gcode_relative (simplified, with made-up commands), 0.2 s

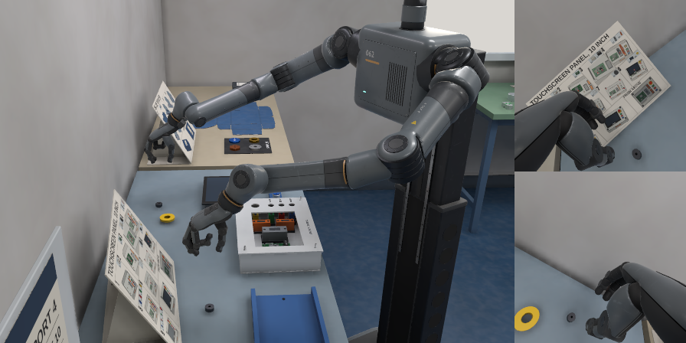R 589 -591 197, -1 3 -100, 83 -56 -2, 41, tips 17 18 123, 26 75 125, 6 75 125, -13 40 67. L 685 25 200, -1 0 -100, -91 41 1, 41, tips 17 -18 124, 26 -75 125, 6 -75 125, -13 -40 67. Base. Camera 1133 1101 928, -44 -80 -41, -88 48 1

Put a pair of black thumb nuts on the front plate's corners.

T1 G91 G1 X12.9 Y-13.9 Z2.8 A-0.5 B-1.0 C-4.5 S41.2
T2 G91 G1 X0.0 Y0.0 Z0.0 A0.0 B0.0 C0.0 S40.6
